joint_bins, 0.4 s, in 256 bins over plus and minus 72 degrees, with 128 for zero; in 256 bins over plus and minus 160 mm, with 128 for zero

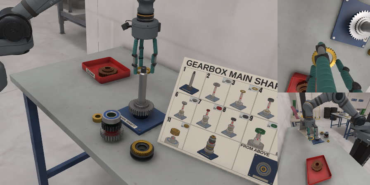R joints 16 5 45 72 -20 72 -10, 637 -212 137, 2 -1 -100, -52 -85 0, 63. Torso joints 816. Camera -102 -951 614, 61 62 -49, 73 -68 5

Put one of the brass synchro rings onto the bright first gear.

137 130 112 131 122 145 111 109 128
